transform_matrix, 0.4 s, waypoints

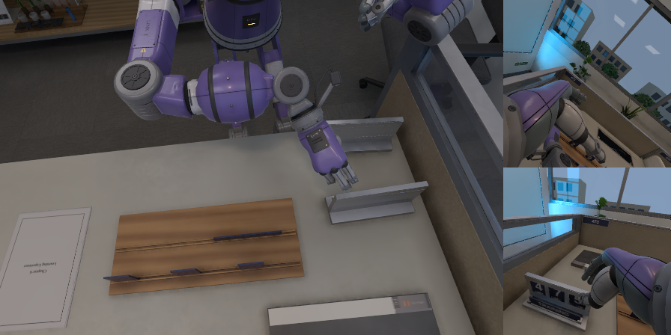R 589 95 168, 19 46 -87, 98 -8 17, 26, tips 15 27 124, 23 67 126, 7 67 126, -10 40 66. L 472 45 506, 40 -85 -34, -89 -45 7, 96, tips 15 12 123, 21 -106 124, 4 -106 125, -13 -107 122. Base. Camera 831 -124 729, -47 4 -88, 20 98 -7
right matrix: -0.010 0.982 0.188 0.589 0.886 -0.078 0.457 0.095 0.464 0.172 -0.869 0.168; gripper: 0.026; thumb: 0.015 0.027 0.124; index: 0.023 0.067 0.126; middle: 0.007 0.067 0.126; ring: -0.010 0.040 0.066
left matrix: 0.209 -0.890 0.405 0.472 -0.275 -0.451 -0.849 0.045 0.938 0.066 -0.339 0.506; gripper: 0.096; thumb: 0.015 0.012 0.123; index: 0.021 -0.106 0.124; middle: 0.004 -0.106 0.125; ring: -0.013 -0.107 0.122
base: 0.000 0.000 0.000

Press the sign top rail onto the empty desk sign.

right matrix: -0.049 0.973 0.226 0.578 0.845 -0.080 0.529 0.071 0.533 0.216 -0.818 0.173; ring: -0.010 0.040 0.065
left matrix: 0.209 -0.890 0.406 0.473 -0.276 -0.452 -0.849 0.045 0.938 0.065 -0.340 0.505
